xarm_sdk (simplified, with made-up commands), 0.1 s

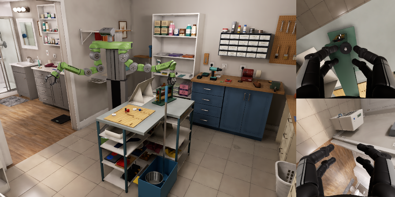R 547 -553 265, 56 -43 -70, 56 -43 71, 53, tips 19 -34 146, 18 35 146, -18 35 146, -18 -34 146. L 11 789 206, 0 0 -100, 66 75 0, 34, tips 19 25 147, 18 -25 147, -18 -26 146, -18 25 146. Base. Camera 2360 1094 896, -91 -23 -35, -25 97 1
right.set_servo_cartesian([546.9, -553.2, 265.3, 134.8, 0.1, 52.7])
right.set_gripper_position(357)
right.move_thumb(18.8, -33.9, 146.1)
right.move_index(18.4, 35.0, 146.3)
right.move_middle(-18.4, 34.7, 146.5)
right.move_ring(-18.4, -34.1, 146.1)
left.set_servo_cartesian([11.5, 788.8, 206.3, -179.9, 0.1, 138.8])
left.set_gripper_position(232)
left.move_thumb(18.7, 25.2, 146.5)
left.move_index(18.4, -25.3, 146.5)
left.move_middle(-18.4, -25.6, 146.5)
left.move_ring(-18.4, 24.7, 146.3)
base.move(0.0, 0.0, 0.0)

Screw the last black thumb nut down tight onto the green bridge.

right.set_servo_cartesian([546.4, -553.5, 265.3, 134.8, 0.0, 52.7])
right.set_gripper_position(360)
right.move_thumb(18.8, -34.1, 146.2)
right.move_index(18.4, 34.9, 146.3)
right.move_middle(-18.4, 34.6, 146.5)
right.move_ring(-18.4, -34.4, 146.1)
left.set_servo_cartesian([12.4, 790.2, 207.0, -179.9, 0.0, 144.7])
left.set_gripper_position(207)
left.move_thumb(18.7, 22.2, 146.5)
left.move_index(18.4, -22.3, 146.5)
left.move_middle(-18.4, -23.6, 146.5)
left.move_ring(-18.4, 22.7, 146.3)
